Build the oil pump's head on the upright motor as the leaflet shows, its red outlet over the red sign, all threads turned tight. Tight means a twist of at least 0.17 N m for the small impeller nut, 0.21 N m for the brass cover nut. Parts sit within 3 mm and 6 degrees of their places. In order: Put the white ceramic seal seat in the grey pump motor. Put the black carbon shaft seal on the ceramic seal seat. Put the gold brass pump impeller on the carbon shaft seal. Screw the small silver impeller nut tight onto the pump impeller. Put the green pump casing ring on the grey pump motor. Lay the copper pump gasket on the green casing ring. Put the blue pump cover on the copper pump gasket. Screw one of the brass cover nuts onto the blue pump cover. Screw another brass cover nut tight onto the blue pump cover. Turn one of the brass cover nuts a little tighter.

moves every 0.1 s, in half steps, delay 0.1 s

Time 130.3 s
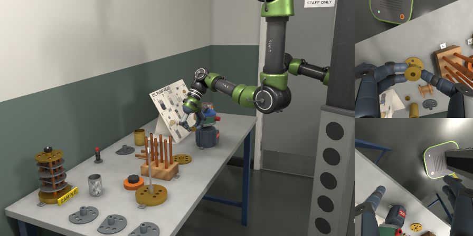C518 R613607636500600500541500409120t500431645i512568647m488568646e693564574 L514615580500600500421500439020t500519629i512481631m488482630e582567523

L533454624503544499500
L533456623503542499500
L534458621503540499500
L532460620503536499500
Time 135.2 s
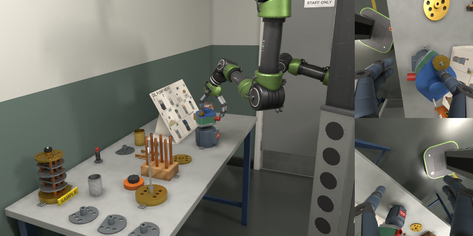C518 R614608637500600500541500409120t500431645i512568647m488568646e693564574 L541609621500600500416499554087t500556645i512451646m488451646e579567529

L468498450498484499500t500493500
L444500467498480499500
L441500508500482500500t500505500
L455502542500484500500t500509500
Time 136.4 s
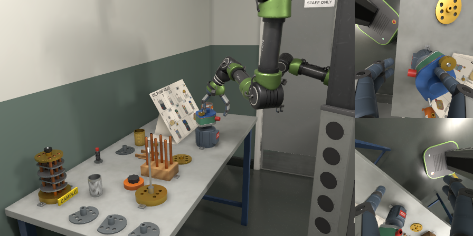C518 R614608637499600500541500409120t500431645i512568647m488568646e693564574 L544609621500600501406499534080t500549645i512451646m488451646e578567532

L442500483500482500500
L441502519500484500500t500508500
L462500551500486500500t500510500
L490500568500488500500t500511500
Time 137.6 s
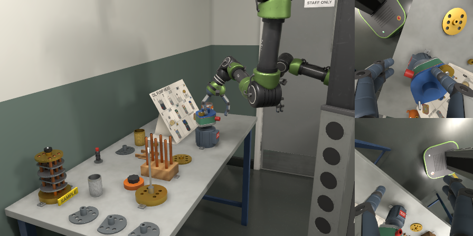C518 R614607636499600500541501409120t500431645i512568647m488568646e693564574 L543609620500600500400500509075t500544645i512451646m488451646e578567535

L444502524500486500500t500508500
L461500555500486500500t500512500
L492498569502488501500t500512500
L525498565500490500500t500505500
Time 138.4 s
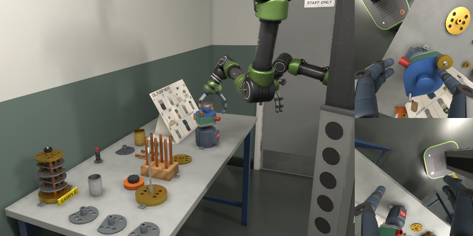C518 R614608637500600500541500409120t500431645i512568647m488568646e693564574 L542609630499600501400500493088t500556645i512451646m488451646e575565546

L482502439498484499500t500496500
L454500460500482500500
L439502495500484500500t500506500
L439500524500486500500t500510500
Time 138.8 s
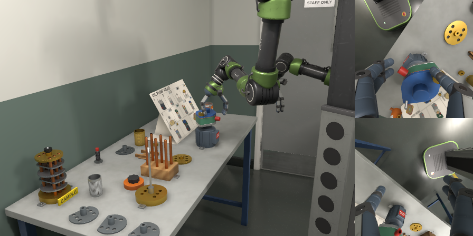C518 R614607636499600500541501409120t500431645i512568647m488568646e693564574 L540609621500600500401500484073t500541645i512451646m488451646e576566541

L455500534t500512500
Lt500508500
L494500513500500500500
Lt500498500
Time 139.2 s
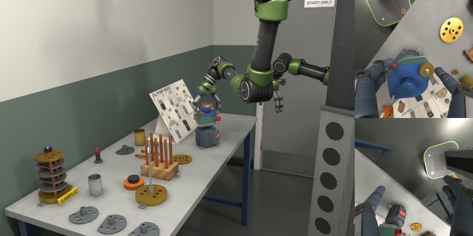C518 R613608636500600500541500409120t500431645i512568647m488568646e693564574 L533610626500600500402500479085t500554645i512451646m488451646e574565546

hold
Lt500496500
Lt500498500
L499500497
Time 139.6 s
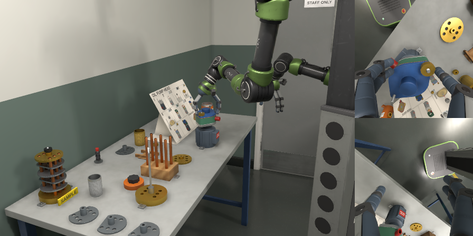C518 R614607636499600500541501409120t500431645i512568647m488568646e693564574 L534609625500600500402500479083t500551645i512451646m488451646e574565547

L499500497
hold
hold
hold
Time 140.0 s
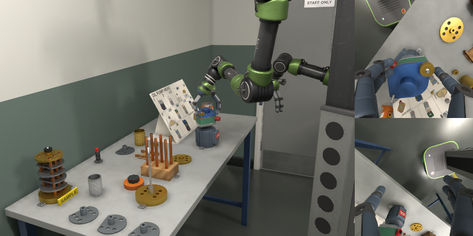C518 R613608636500600500541500409120t500431645i512568647m488568646e693564574 L533609625500600500402500479082t500551645i512451646m488451646e574565546

hold
L501500498
L503500509
L511500529
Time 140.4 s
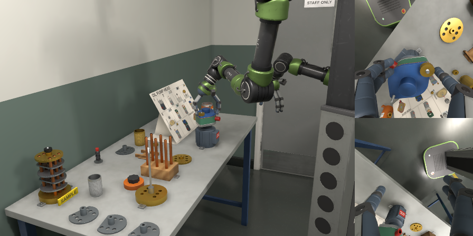C518 R614607636500600500541501409120t500431645i512568647m488568646e693564574 L533609625500600500402500479082t500551645i512451646m488451646e574565546

L526498536
L545498530
L554498503t500497500
L551498473t500494500
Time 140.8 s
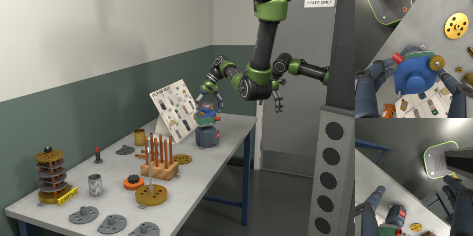C518 R613608636500600500541500409120t500431645i512568647m488568646e693564574 L538609631499600500402499479087t500556645i512451646m488451646e574564550

L532500447t500492500
L505500428t500493500
L474502439
L447500468t500505501
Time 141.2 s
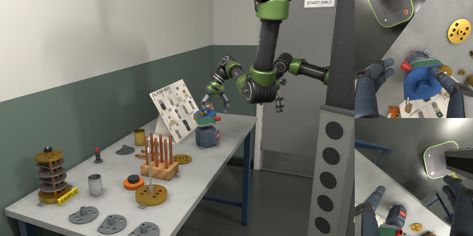C518 R614607637499600500541500409120t500431645i512568647m488568646e693564574 L543609624499600500402499481074t500542645i512451646m488451646e576566544

L441502506t500508501
L453502539t500510500
L481500557t500509500
L515498558t500504500
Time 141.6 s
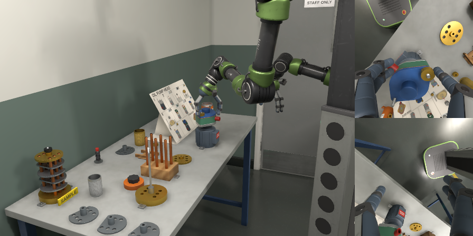C518 R613607635500600501541501409120t500431645i512568647m488568646e693564574 L534609624500600500402500479083t500551645i512451646m488451646e574565545

L536498544
L537496527t500499500
L527496515t500497500
L513498506t500497500
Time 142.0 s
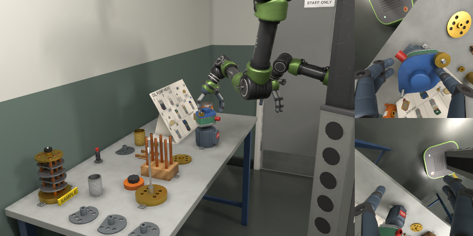C518 R614608636499600500541500409120t500431645i512568647m488568646e693564574 L539609633499600500402499479085t500553646i512451646m488451646e574564552

hold
hold
Lt500499500
hold
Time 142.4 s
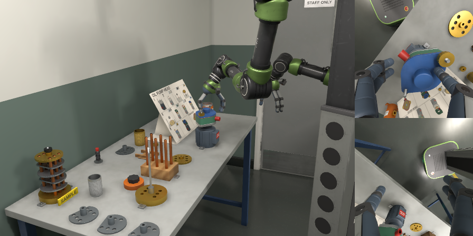C518 R613607636500600500541500409120t500431645i512568647m488568646e693564574 L540610633500600500402500479083t500551646i512451646m488451646e574563553

hold
hold
hold
L501498498
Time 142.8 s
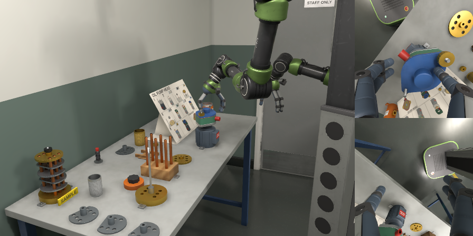C518 R614607636499600500541500409120t500431645i512568647m488568646e693564574 L540609633500600500402500479082t500550646i512451646m488451646e574563553

hold
hold
L503492505t500495500i500506499m500505500
L504484508
L497476503t500495499i500506497m500505499
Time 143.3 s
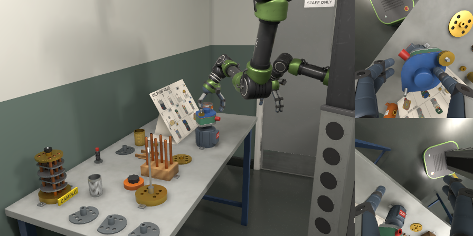C518 R613607636500600500541500409120t500431645i512568647m488568646e693564574 L540609634500600500402500479078t500548646i512454646m488453646e574563553

L486474491t500495496i500506493m500505495
L463480471t500501500i500505493m500506493
L442490452t500502501i500504493m500505493
L431502441t500503502i500504493m500505493
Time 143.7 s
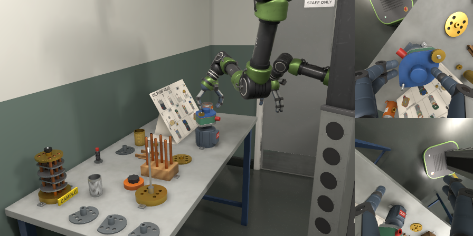C518 R614607636499600500541500409120t500431645i512568647m488568646e693564574 L536605632500600500402500479066t500545644i512462639m488461641e573563553

L434510445i500505493m500505493
L456522462i500505494m500504493
L479530480i500505497m500504495
L496532494i500505499m500504497
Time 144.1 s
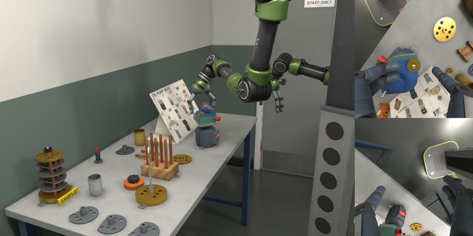C518 R613607636500600500541500409120t500431645i512568647m488568646e693564574 L526608624500600500402500479062t500547645i512469631m488467632e572565547

L503530499i500505500m500505499
L503522499i500505500m500505500
L501514498i500505500m500505500
Li500505500m500505500
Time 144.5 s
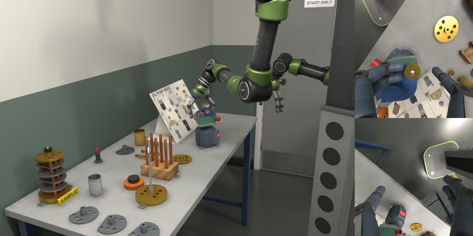C518 R614607636500600500541500409120t500431645i512568647m488568646e693564574 L526613624500600500402500479056t500547645i512474630m488472631e572565546

L501500498i500505500m500505500
Li500505500m500505500
Li500505500m500505500
Li500499500m500505500
Lm500505500
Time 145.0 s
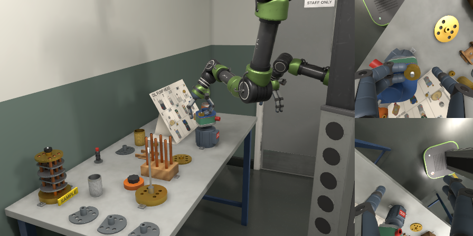C518 R614607636500600500541500409120t500431645i512568647m488568646e693564574 L526613624500600500402500479050t500547645i512480631m488479631e572565546

Lt500495500i500502499m500501499
Lt500483498i500509496m500506496
Lt500470494i500515493m500512493
Lt500465490i500518491m500516491
L497498497t500476492
